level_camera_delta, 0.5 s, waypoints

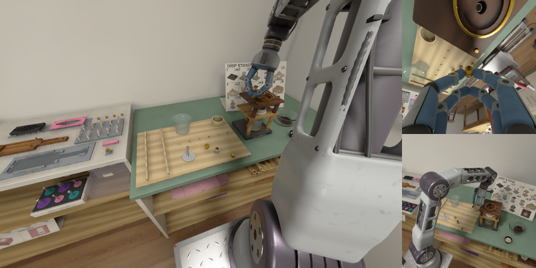R 214 246 512, -21 94 -28, 80 1 -60, 11, tips 19 -13 146, 18 14 146, -18 6 143, -18 -5 144. Head -18 43. Camera 1313, 0 68 74, 100 0 0

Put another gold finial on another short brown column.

R529505508500491499489t500513494i500481491m500488494r500512494 E499500
